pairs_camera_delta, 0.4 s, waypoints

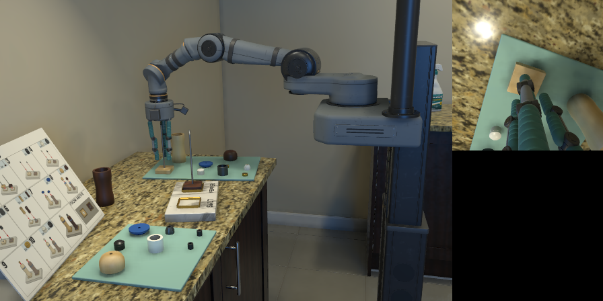R -227 17 1605, 4 96 27, -80 -13 58, 34. Base. Camera 512, -4 -96 -27

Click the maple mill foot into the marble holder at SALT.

position x=-1 y=+5 z=+2 rotation rx=+0.2 ry=-0.2 rz=+0.3 grip=-34 | base forward=+0 left=+0 turn_left=+0.0
